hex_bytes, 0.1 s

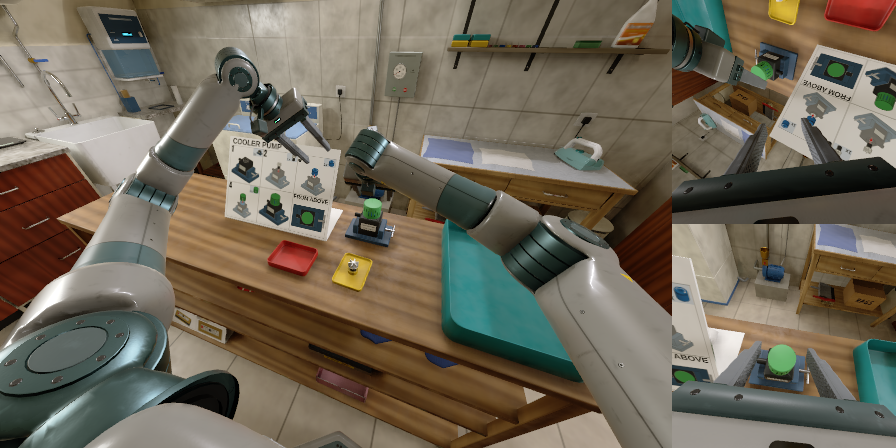R 117 364 589, 21 75 63, 95 0 -32, 81. L -58 245 620, 51 76 40, -84 53 6, 61. Camera 1383, 0 63 77, 100 0 0

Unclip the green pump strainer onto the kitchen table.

7A68018778008008005E08008008007FC7F7A99851
